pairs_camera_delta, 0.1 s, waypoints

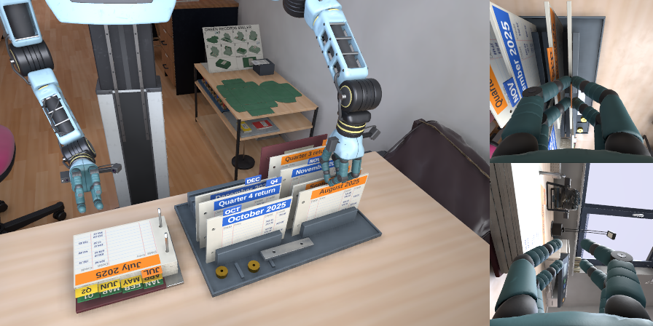R -353 83 813, 45 51 -73, 12 -85 -52, 25, tips 19 -21 131, 19 21 131, -19 21 131, -19 -21 131. L 222 37 868, -6 81 59, 41 56 -72, 0, tips 19 6 130, 19 -7 131, -19 -6 130, -19 7 130. Base. Camera 1438, 6 -81 -59

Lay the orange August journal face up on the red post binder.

R: position x=+15 y=-16 z=-16 rotation rx=+0.0 ry=-4.7 rz=-8.5 grip=+1 thumb thumb_x=+0 thumb_y=+0 thumb_z=+0 index index_x=+0 index_y=+0 index_z=+0 middle middle_x=+0 middle_y=+0 middle_z=+0 ring ring_x=+0 ring_y=+0 ring_z=+0 | L: position x=+1 y=-10 z=-8 rotation rx=+0.0 ry=-0.4 rz=-0.4 thumb thumb_x=+0 thumb_y=-24 thumb_z=-16 index index_x=+0 index_y=+35 index_z=-27 middle middle_x=+0 middle_y=+34 middle_z=-27 ring ring_x=+0 ring_y=-34 ring_z=-26 | base forward=+0 left=-1 turn_left=+0.0
